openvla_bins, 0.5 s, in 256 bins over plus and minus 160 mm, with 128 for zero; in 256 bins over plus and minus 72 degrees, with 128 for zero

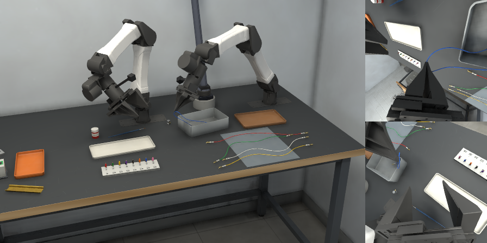R -158 -45 1803, 65 75 12, -41 48 -77, 75. L -26 -47 1838, -44 90 2, 87 42 26, 1. Camera 1673, -2 -90 -43

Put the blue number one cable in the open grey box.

128 128 128 128 128 128 255 143 108 163 100 214 128 0
